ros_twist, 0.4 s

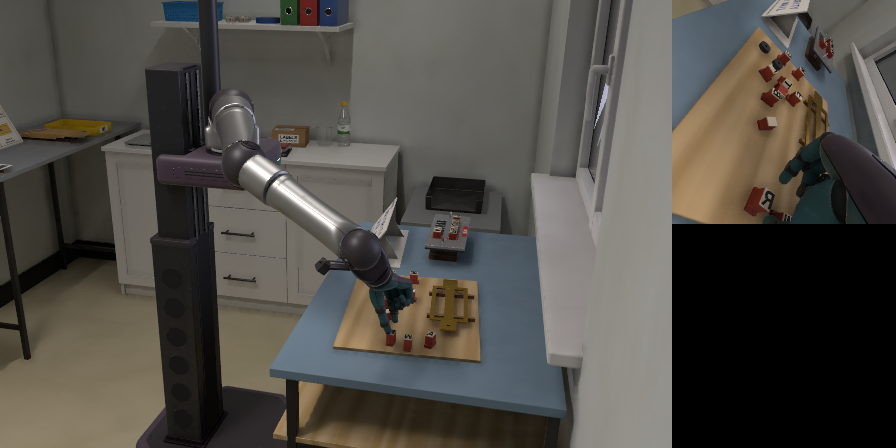R 555 -362 59, 23 -2 -97, 13 99 1, 21, tips 15 22 124, 16 72 126, 6 44 74, -10 40 66, -21 39 59. Base. Camera 750 -1660 750, -22 91 -34, 97 24 1

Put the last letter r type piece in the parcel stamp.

twist: {linear: {x: 0.000, y: 0.002, z: -0.001}, angular: {x: 0.00, y: 0.00, z: 0.00}}
gripper: {position: 0.022}
thumb: {thumb_x: 0.000, thumb_y: 0.000, thumb_z: 0.000}
index: {index_x: 0.000, index_y: 0.000, index_z: 0.000}
middle: {middle_x: 0.000, middle_y: 0.000, middle_z: 0.000}
ring: {ring_x: 0.000, ring_y: 0.000, ring_z: 0.000}
little: {little_x: 0.000, little_y: 0.000, little_z: 0.000}
cmd_vel: {linear: {x: 0.000, y: 0.000}, angular: {z: 0.000}}
